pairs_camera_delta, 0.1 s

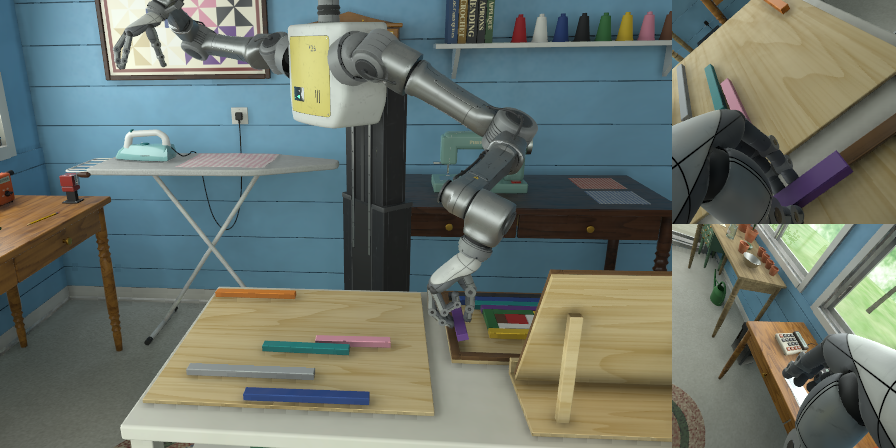R -569 -474 1652, 1 95 32, -84 18 -51, 104, tips 9 -10 133, 25 112 135, 7 113 135, -11 113 131. L 249 191 1148, 28 92 27, 95 -23 -19, 19, tips 16 -32 134, 26 -67 135, 7 -67 136, -11 -44 66. Base. Camera 604, -2 -95 -31

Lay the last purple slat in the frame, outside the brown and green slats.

R: position x=+0 y=+0 z=+0 rotation rx=-0.1 ry=+0.0 rz=+0.0 | L: position x=+33 y=-6 z=+40 rotation rx=-0.2 ry=+0.7 rz=-3.9 grip=-15 thumb thumb_x=+0 thumb_y=-5 thumb_z=-1 index index_x=-1 index_y=+2 index_z=+0 middle middle_x=+0 middle_y=+3 middle_z=-1 ring ring_x=+0 ring_y=+0 ring_z=+0 | base forward=+0 left=+0 turn_left=+0.0
